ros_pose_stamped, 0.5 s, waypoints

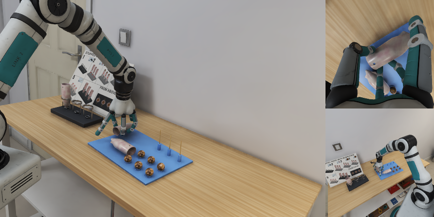R 608 -144 867, 11 5 -99, -37 -93 -9, 45, tips 0 -30 146, 95 -31 143, 18 26 146, -17 25 146, -98 -32 141. Base. Camera -403 -588 1372, 91 24 -34, 30 -95 11
pose: {position: {x: 0.6085, y: -0.1442, z: 0.8673}, orientation: {x: -0.980, y: 0.189, z: -0.051, w: 0.036}}
gripper: {position: 0.0451}
thumb: {thumb_x: 0.0000, thumb_y: -0.0303, thumb_z: 0.1464}
index: {index_x: 0.0948, index_y: -0.0308, index_z: 0.1426}
middle: {middle_x: 0.0176, middle_y: 0.0258, middle_z: 0.1462}
ring: {ring_x: -0.0172, ring_y: 0.0247, ring_z: 0.1457}
little: {little_x: -0.0984, little_y: -0.0321, little_z: 0.1410}
base: {forward: 0.0000, left: 0.0000, turn_left: 0.000}

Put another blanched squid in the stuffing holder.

pose: {position: {x: 0.6104, y: -0.1346, z: 0.9079}, orientation: {x: -0.997, y: 0.027, z: -0.049, w: -0.056}}
gripper: {position: 0.0291}
thumb: {thumb_x: 0.0000, thumb_y: -0.0137, thumb_z: 0.1393}
index: {index_x: 0.0904, index_y: -0.0295, index_z: 0.1450}
middle: {middle_x: 0.0121, middle_y: 0.0128, middle_z: 0.1407}
ring: {ring_x: -0.0119, ring_y: 0.0129, ring_z: 0.1408}
little: {little_x: -0.0996, little_y: -0.0326, little_z: 0.1406}
base: {forward: -0.0001, left: 0.0002, turn_left: 0.000}
